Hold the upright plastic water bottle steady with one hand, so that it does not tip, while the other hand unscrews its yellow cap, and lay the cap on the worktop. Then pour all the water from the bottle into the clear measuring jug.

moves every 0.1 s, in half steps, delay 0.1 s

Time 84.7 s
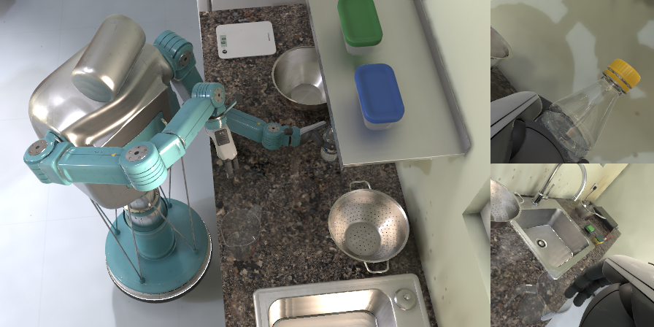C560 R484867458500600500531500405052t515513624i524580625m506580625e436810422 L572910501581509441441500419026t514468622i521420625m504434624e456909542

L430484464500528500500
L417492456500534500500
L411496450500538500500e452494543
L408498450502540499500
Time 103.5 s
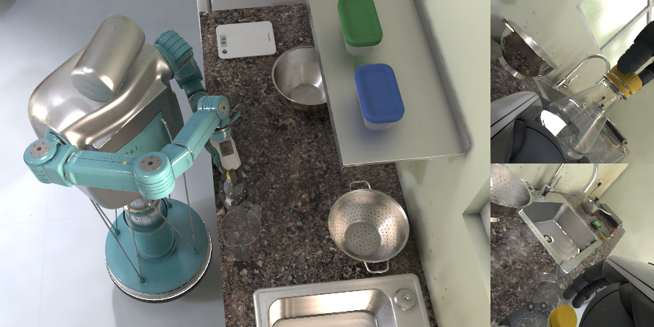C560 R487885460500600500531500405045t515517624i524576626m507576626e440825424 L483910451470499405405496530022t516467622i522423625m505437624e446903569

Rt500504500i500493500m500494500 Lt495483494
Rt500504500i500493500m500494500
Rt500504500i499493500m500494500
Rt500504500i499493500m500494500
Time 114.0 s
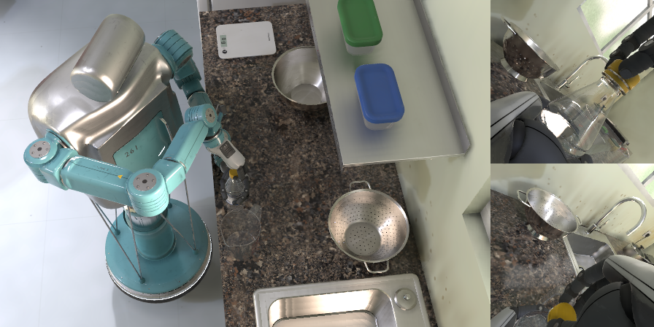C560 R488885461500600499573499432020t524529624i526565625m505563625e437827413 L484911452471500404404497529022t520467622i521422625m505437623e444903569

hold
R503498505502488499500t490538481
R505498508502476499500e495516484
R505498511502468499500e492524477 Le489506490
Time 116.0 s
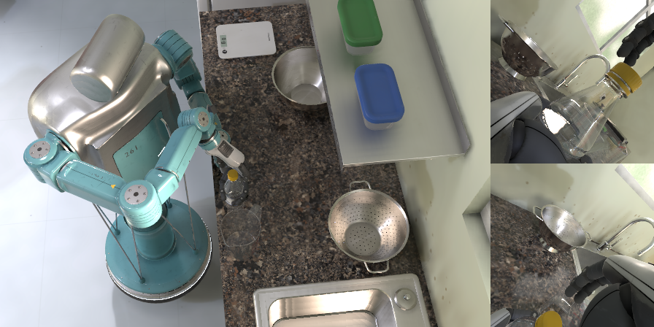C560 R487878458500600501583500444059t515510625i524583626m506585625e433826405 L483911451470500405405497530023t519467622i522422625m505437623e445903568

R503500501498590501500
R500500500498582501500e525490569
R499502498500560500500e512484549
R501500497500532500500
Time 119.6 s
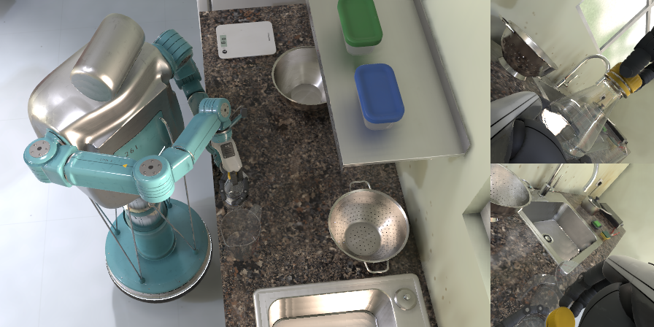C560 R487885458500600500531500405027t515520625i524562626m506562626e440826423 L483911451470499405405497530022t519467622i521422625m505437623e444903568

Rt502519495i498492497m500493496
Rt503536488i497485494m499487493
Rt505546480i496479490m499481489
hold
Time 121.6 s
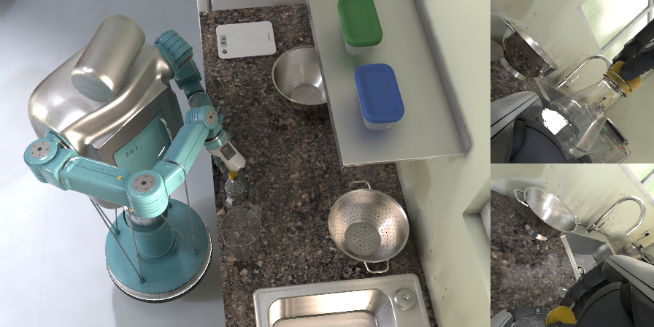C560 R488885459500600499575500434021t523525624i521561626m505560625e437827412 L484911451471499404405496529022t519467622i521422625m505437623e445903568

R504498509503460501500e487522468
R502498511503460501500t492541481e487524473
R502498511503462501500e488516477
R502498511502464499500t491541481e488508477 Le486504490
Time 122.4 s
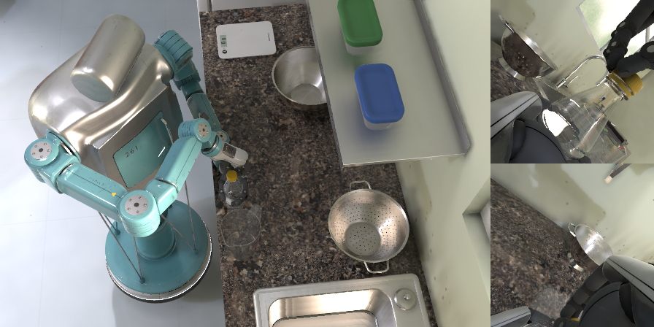C560 R489885463500600500598500481000t515540620i518548621m507554622e432833402 L483911451470499404405497530023t517468622i521422625m505437623e443903568

R497500502500468500500t506527486i501487494m498486493
R498500501501472502500i498486494m498486494
R497502499501482502500t505525486i498484493m499485493
Rt500494505i502503502m500507503
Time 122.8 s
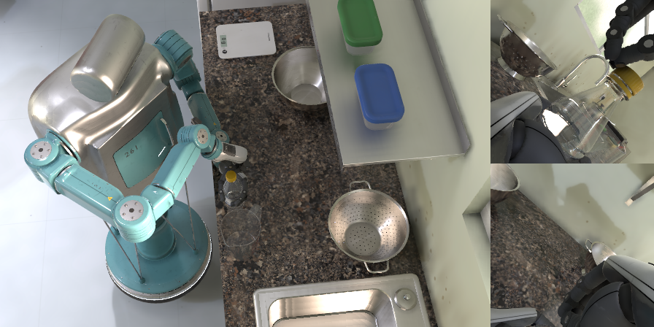C560 R489884464501600500600499503000t515545619i523550623m506551622e429833398 L483911451470500405405497530023t518468622i522423625m505437623e444903568

Rt500495505i501501502
Rt501496504m501506502
Rt500499502m501501501
R499498498t499497501i500501500m500502500
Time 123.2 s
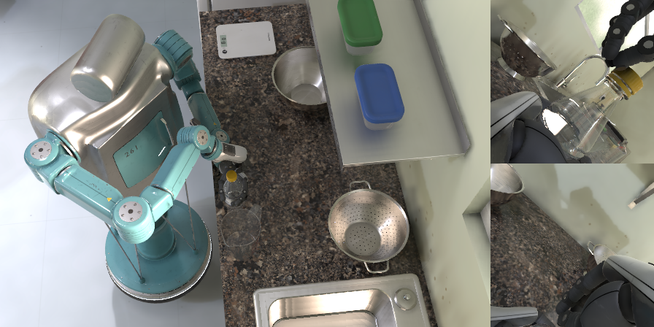C560 R488884464501600500600499504000t516544623i524553626m506557625e429833397 L483911451470500405405497530023t518468622i522423625m505437623e444903568

R500488500t499485502i501511501m500511501
R500480500t499473502i501521501m500521501
R501476497t498471501i500522500m500521500
R499478487t499479499i499519499
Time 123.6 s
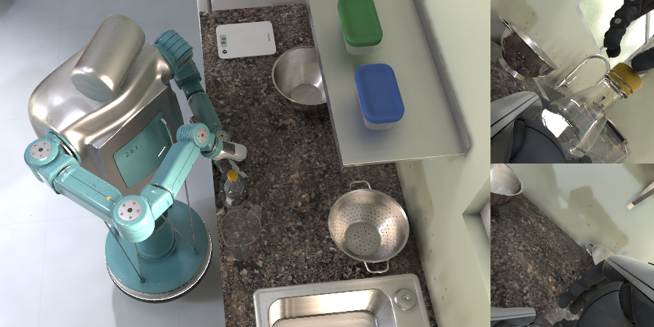C560 R488881464500600500600500504028t516526625i525567627m506572626e429831397 L483911451470500405405497530023t519467622i521422625m505437623e444903568

R496486472t500490499 Lt498482494
R493494471500510500500t500497499i499505499
R496500483500528500500
R500502496500550500500
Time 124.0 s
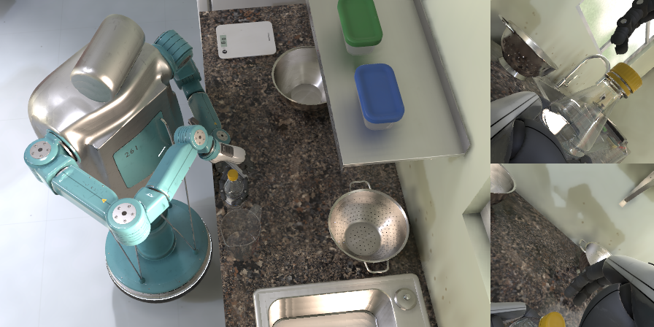C560 R487878459501600500600499499054t515512624i524581625m506581625e427829395 L483911451470500405405497530022t519467622i521422625m505437623e444903568

R503502501499570503500
R503500501498584501500
R502500499500588500500 Lt497482495
R500500500500588500500e534488571
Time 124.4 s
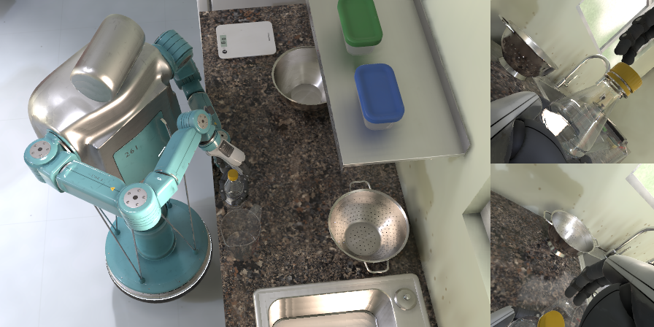C560 R487879459500600500586500449054t515513624i524581625m506581625e433827404 L483911451470499405405497530022t519467622i521422625m505437623e444903568

R500500500498588501500e531476578 Le487504491
R500500500497578499500e520472572
R502500499499562498500 Lt496481494
R502500499500540500500
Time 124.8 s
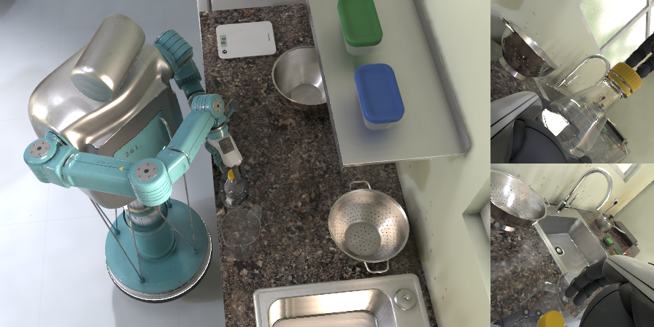C560 R487879459500600500543500410054t515513624i524581625m506581625e439824419 L483911451470499405405497530023t518468622i521422625m505437623e444903568

hold
R502502499500504500500
R502500499
hold
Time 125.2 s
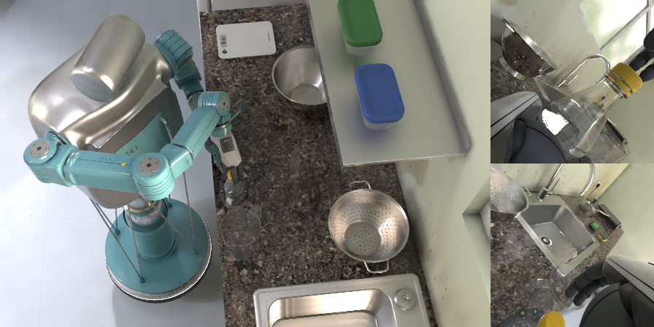C560 R487879459500600500531500405054t515513624i524581625m506581625e440824423 L483911451470499405405496530023t518467622i521422625m505437623e444903568

R502502499
R502506499
R502512499
R502520499
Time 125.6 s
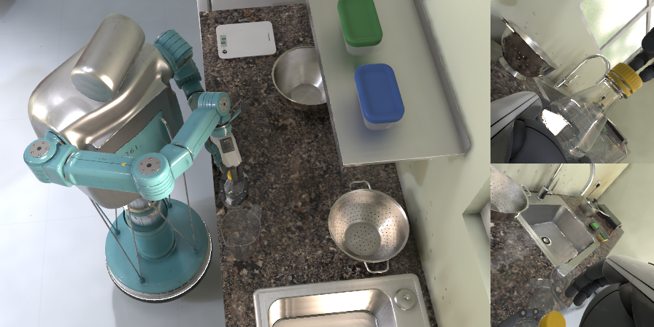C560 R487879459500600500531500405054t515513624i524581625m506581625e440824423 L483911451470499405405496530023t518467622i521422625m505437623e444903568

R499526498
R499524498
R501518497
hold
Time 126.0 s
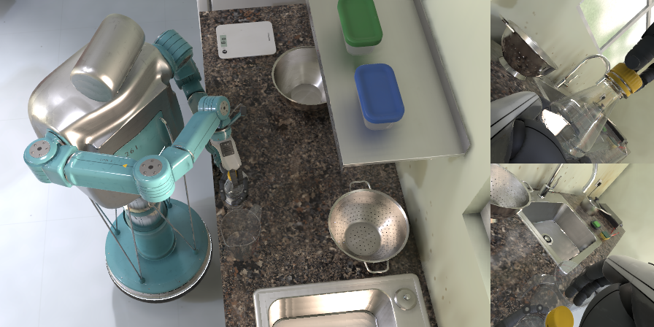C560 R487884459500600500531500405054t515513624i524581625m506581625e440826423 L483911451470499405405496530023t518467622i521422625m505437623e444903568

hold
hold
Rt500506500i500495500m500495500
hold
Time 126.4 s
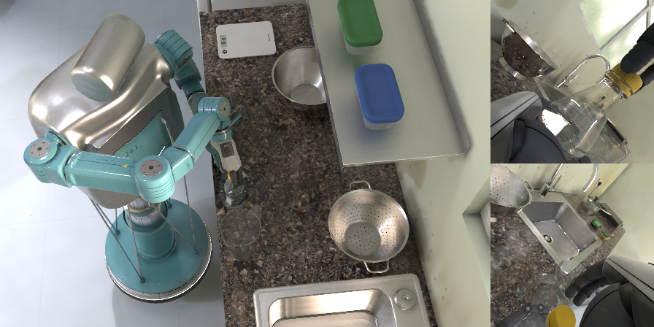C560 R487885459500600500531500405053t515513624i524581625m506581625e440827423 L483911451470499405405496530023t518467622i521422625m505437623e444903568

Ri500495500m500495500 Lt496482494
Rt500504500i500495500m500495500
Rt500503500i500495500m500495500
Rt500503500i500496500m500495500
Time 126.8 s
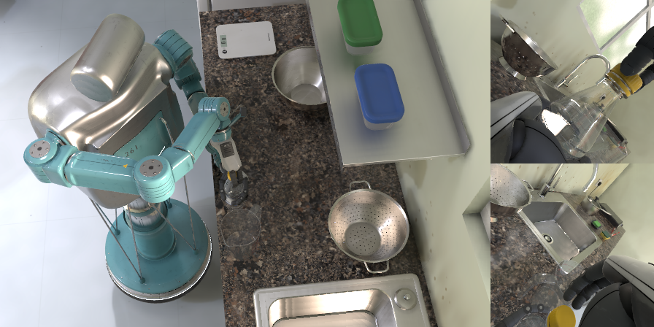C560 R487885459500600500531500405040t515519624i524574625m506574625e440827423 L483911451470499405405496530023t517467622i521422625m505437623e444903568

Rt500503500i500496500m500495500
Rt500504500i500496500m500495500
Ri500496500m500495500
Rt500504500i500496500m500495500
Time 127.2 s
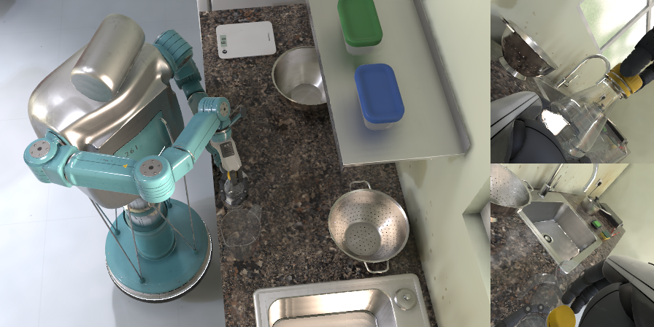C560 R487885459500600500531500405031t515523624i524569625m506568625e440827423 L483911451470499405405496530022t517467622i521422625m505437623e444903568

Rt500499500i500496500m500495500
Ri500496500m500499500
Ri500496500
Rt500501500i500501500m500499500
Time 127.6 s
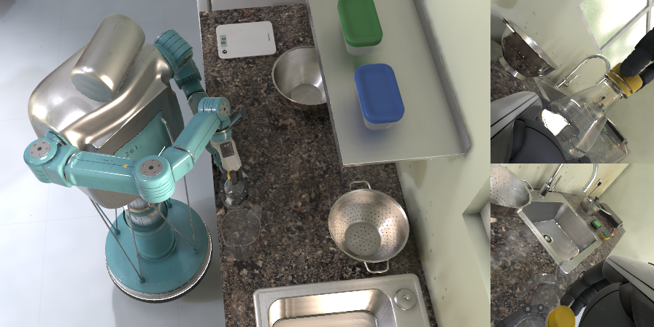C560 R487885459500600500531500405028t515522624i524565625m506565626e440827423 L483911451470499405405496530022t517467622i521422625m505437623e444903568

Rt501517497i499494498m500492497
Rt502529491i498487495m499486494 Lt495482494
Rt502526492i498488496
Rt502528490i498486495m499485493
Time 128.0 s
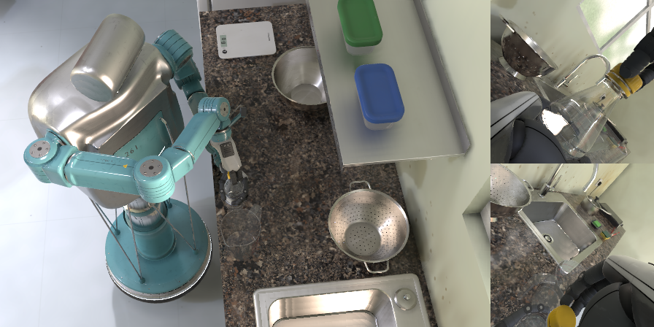C560 R487885459500600500531500405023t515526624i524564625m506564625e440827423 L483911451470499405405496530022t517467622i521422625m505437623e444903568

hold
Rt503529490i498486495
Rt503529489i498485495m500484493
Rt503530489
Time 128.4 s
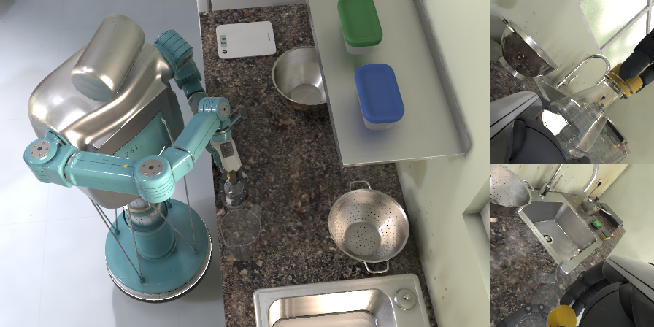C560 R487885459500600500531500405023t515526624i524564625m505564625e440827423 L483911451470499405405496530022t517467622i521422625m505437623e444903568

Rt503531488
Ri497485495m499483493
R502498499t503532487i497484494m499483492
Rt503533487m499482492
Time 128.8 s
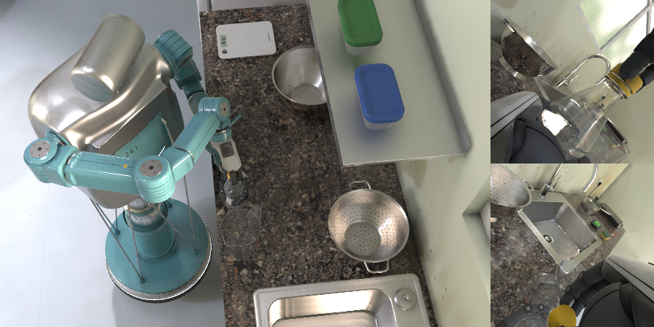C560 R487885459500600500531500405022t515526624i524563625m505564625e440827423 L483911451470499405405496530022t517467622i521422625m505437623e444903568

Rt504534486i497483494m500482491
hold
Rt504535485m500481491
R502498499500498500500t504536484i497482493
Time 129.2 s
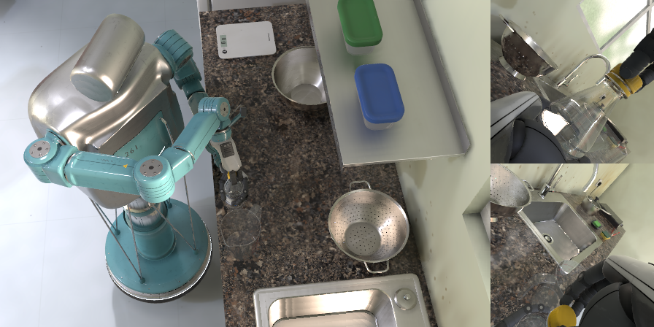C560 R487885459500600500531500405022t515526624i524563625m506563625e440827423 L483911451470499405405496530022t517467622i521422625m505437623e445903568

R502498499500486500500t504537484m500480490
R501498497500474500500t504537483i497481492
R501498497500466500500
R502498499500462500500
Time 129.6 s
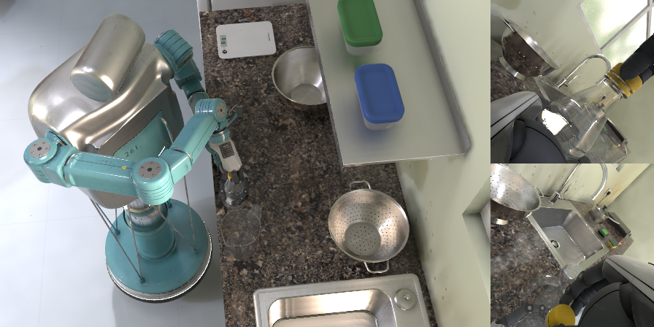C560 R487885459500600500543499410022t519526624i525563625m508563625e440826421 L483911451470499405405496530022t517467622i521422625m505437623e445903568

R502498499501462502500
R502498499503462501500e488510463
R502498499502462499500t495538483m498483491e488520463
R503496501502464499500
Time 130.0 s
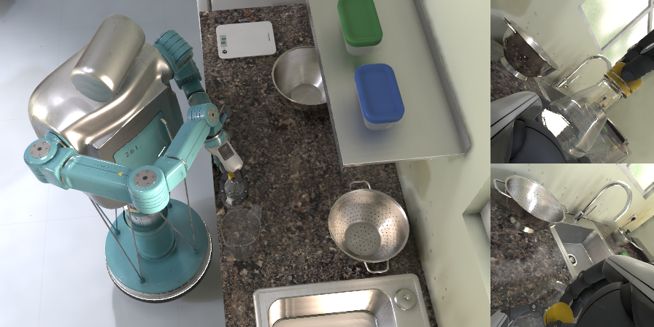C560 R487885458500600500565500424022t525526624i525564625m507561625e438826415 L484911451471499404404496529022t517467622i521422625m505437623e444903568

R503496501502464499500t491538483m498485492
R503496501502464499500e486514466
R503496501500468500500t488538483e488528470
R503498501501472502500
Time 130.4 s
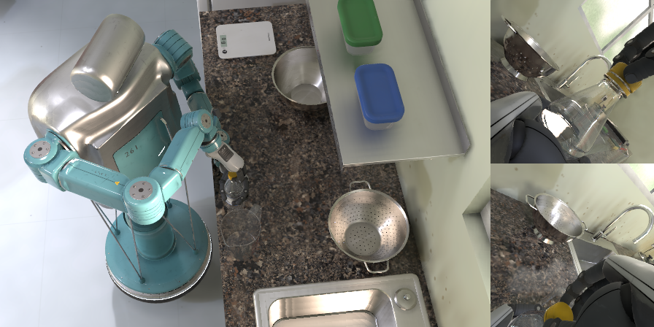C560 R487885458500600499581499442020t528527623i524565625m505559624e435828408 L484911451471499404404496529022t517467622i521422625m505437623e444903568

Rt485536483i496478491
R502496499502492499500
Rt482536483
Rt481536483
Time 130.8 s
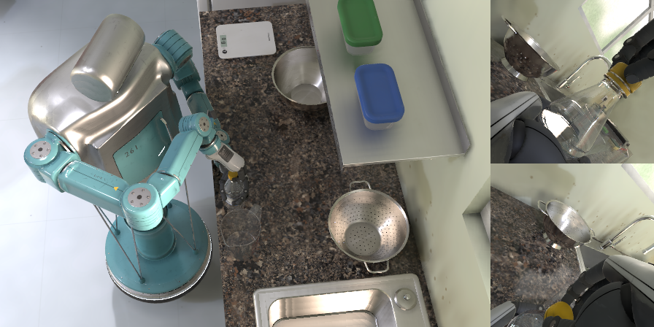C560 R487885458500600499586500449019t529528623i522566625m504558624e434830405 L484911451472499404404496528022t517467622i521422625m505437623e443903568

hold
R503498501502490499500
R504498502500476500500 Lt494483494m500504498
R505496504501468502500
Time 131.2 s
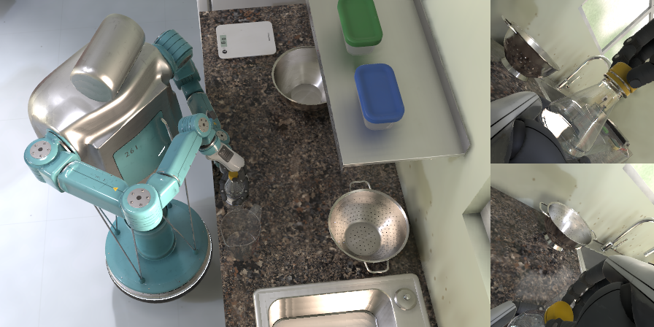C560 R487885458500600499588499452020t525528623i522566625m504558624e434830405 L484911451472499404404496528022t517467622i521422625m505437623e443903568

R504496507503466501500
R505496508503472501500
Li500508500m500502500
hold
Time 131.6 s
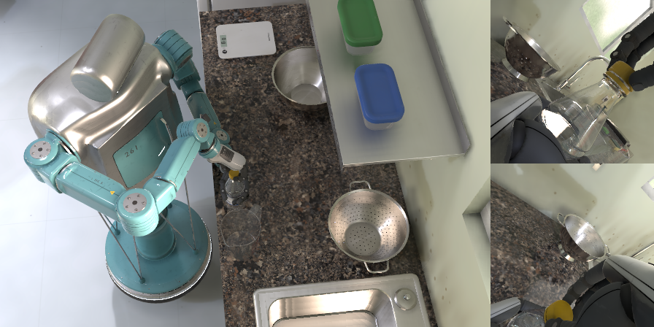C560 R487885459500600499595500469019t526528623i522567625m504557624e431830401 L484911452472499404404496528022t517467622i521422625m505438622e443903568

hold
R502496506504482500500
R502496506504468500500
R502498506503460501500 Lt501482494
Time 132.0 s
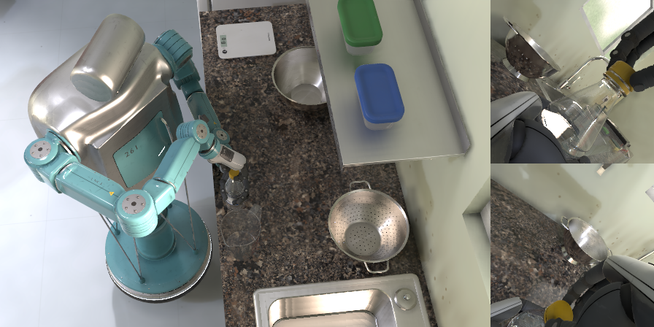C560 R488885459500600499597500475019t525528623i522567625m504557624e431830401 L484911452472499404404495528022t517467622i521422625m505437623e443903568

R502498506503458501500
R499498503503458501500t492537483i499479493
R498496501501460502500t498528489i499486495m501484493
R499498498501462502500t506524492i498489496
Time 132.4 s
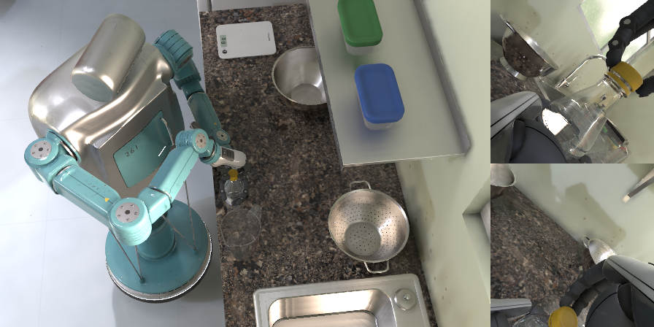C560 R488885460501600500600499504016t497530620i524560624m506563625e427831395 L483911451471499404405496529022t518467622i522422625m505437623e444903568

R499498498501468502500t513526492i497490496m499482492
R499498498501480502500t517530490i497488495m497481491
Rt518531489
Rt518532489
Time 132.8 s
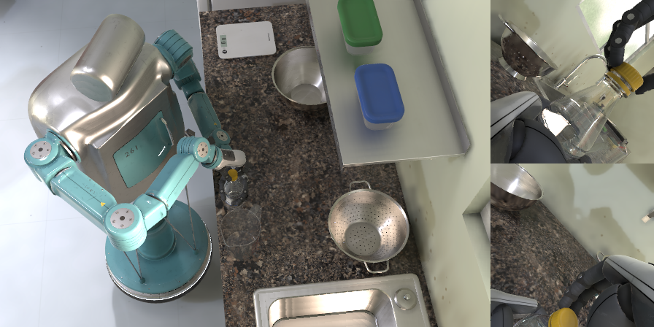C560 R488885460501600501597499523015t497531620i524559624m507563625e425831392 L483911451470500405405497530022t518467622i522422625m505437623e444903568

Rt518526492i497490496m499483492
Rt519525492m499484492 Lt498482494
R499498498498500501500t509513498i498494498m500492497
Rt497501499i500498499m499500500
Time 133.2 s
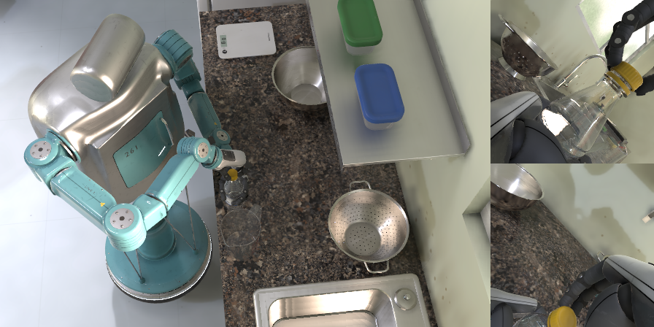C560 R488885460500600500597499523018t502529622i524562625m506563625e424831392 L483911451470500405405497530022t518467622i522422625m505437623e444903568

Rt495501498i500498499m500501500
Rt496500499i500499500m500501500
R502500499t498499499i500500499m500501499
Rt500498500i500501500m500502500
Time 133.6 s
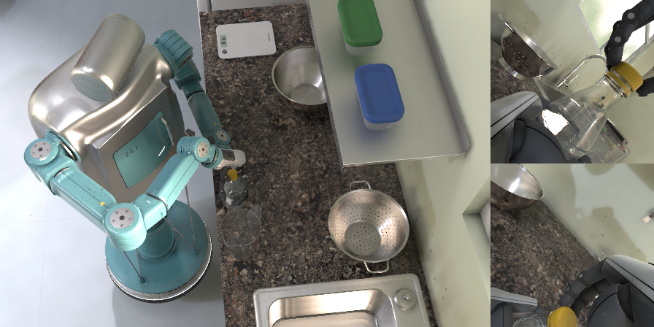C560 R487884460500600500597500523021t497528621i525563625m506565625e425831392 L483911451470499405405497530022t518467622i522422625m505437623e444903568

Rt507492502i500509500m500509500
Rt512488503i500517501m500514500
Rt513490503i499515501m500511500
Rt510494501i499507500m500505500
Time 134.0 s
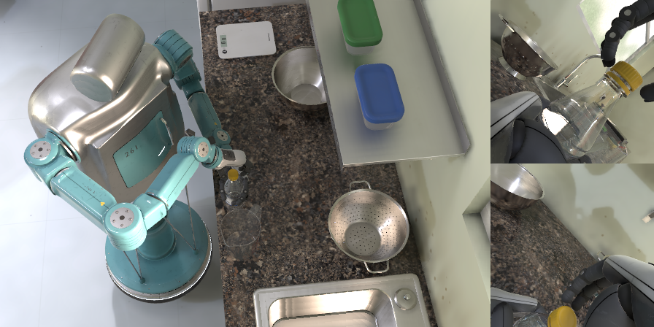C560 R487884460500600500597500523042t506519623i525575625m506576625e425831392 L483911451470499405405496530022t518467622i522422625m505437623e444903568

Rt506498501i499501500
Rt504499500
hold
Rt501500500
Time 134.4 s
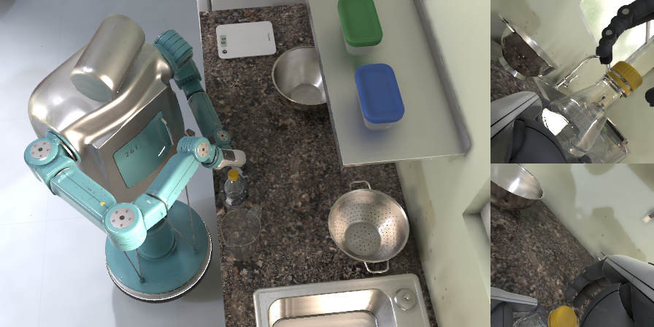C560 R487884460500600500597500523048t514515624i524579625m506578625e425831392 L483911451470499405405496530022t518467622i522422625m505437623e444903568

Lt497482494
hold
hold
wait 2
R500502500
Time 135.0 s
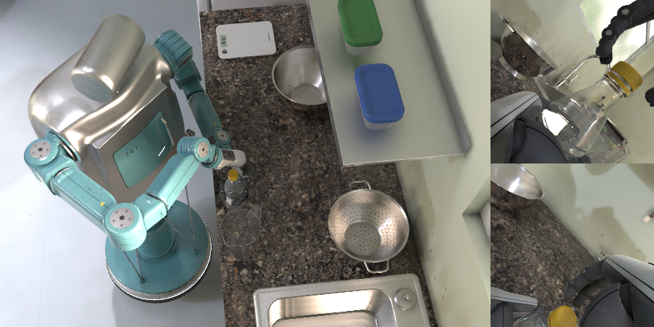C560 R487884460500600500597500523048t515515624i524579625m506578625e425831392 L483911451470499405405496530022t518467622i522422625m505437623e444903568

hold
R500502500
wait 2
R499496498 Lt496484495i499507500
R498492497500504500500
R500494496500522500500 Lt496485496i499506500m500502500
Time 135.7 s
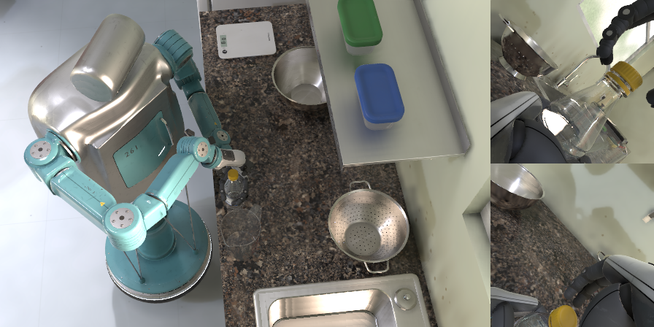C560 R487884460500600500597500523048t515515624i524579625m506578625e425831392 L483911451470499405405496530023t518467622i522421625m505437623e444903568

R501498497500546500500 Lt496486496
R500502500500574500500
R500502500500596500500 Li500506500
R503500501500608500500
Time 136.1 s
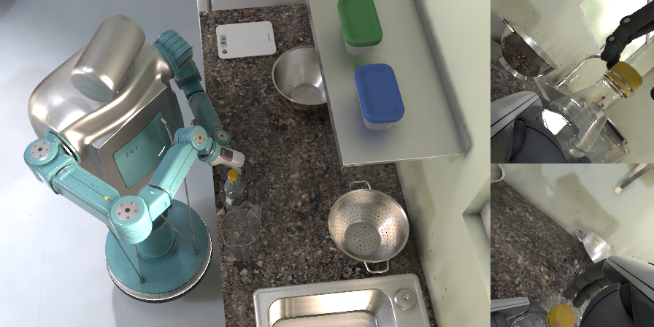C560 R487884459500600500598500482048t515515624i524579625m506578625e428829396 L483911451470499405405496530024t517468622i521421625m505437623e444903568

R503500501500610500500e550510589
R502500499498610501500
R500500500498606501500e535498592
R500500500498586501500e524486575 Le483502492
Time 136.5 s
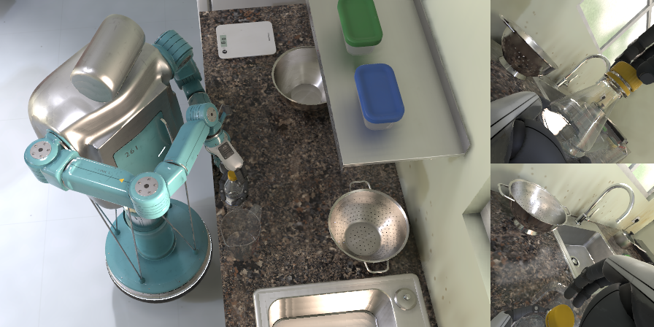C560 R487884459500600501557501418048t515515624i524579625m506578625e438831413 L483911451470499405405496530024t517468622i522421625m505437623e445903568

R500500500498562501500e514480555
R500502500500534500500 Le490508495
hold
R500502500500502500500
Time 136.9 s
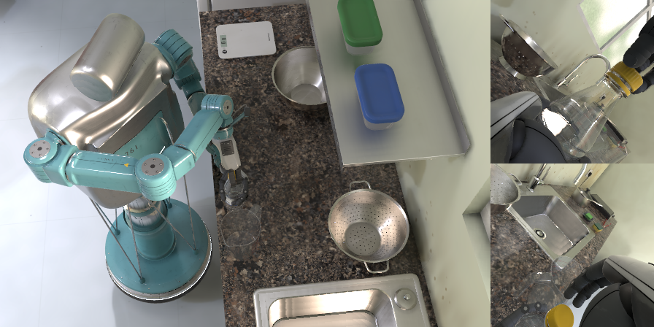C560 R487884459500600500521500402048t515515624i524579625m506578625e441828425 L483911451470499405405496530024t517468622i522421625m505437623e444903568

hold
R502500499
Rt501505500i500495500m500495500
hold
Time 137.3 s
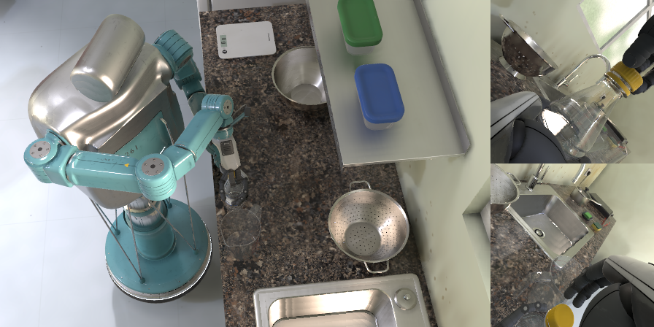C560 R487884459500600500521500402048t515515624i524578625m506578625e441828425 L483911451470499405405496530024t517468622i522421625m505437623e445903568

Ri500495500m500495500
Rt500504500i500495500m500495500
Ri500495500m500495500
Rt500503500i500495500m500495500
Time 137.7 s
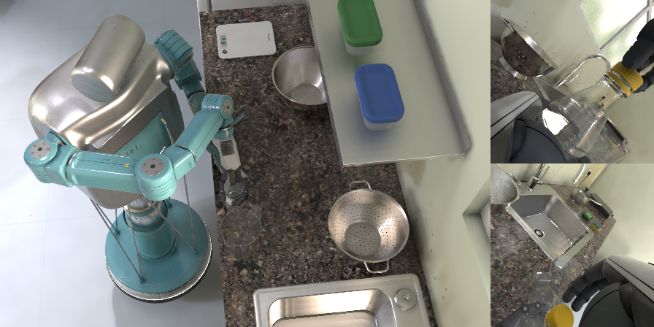C560 R487884459500600500521500402036t515521624i524572625m506571625e441828425 L483911451470499405405496530024t517468622i522421625m505437623e445903568

Rt500503500i500495500m500495500
Rt500504500i500495500m500495500
Rt500504500i500498500m500495500
Rt500501500i500501500m501500500
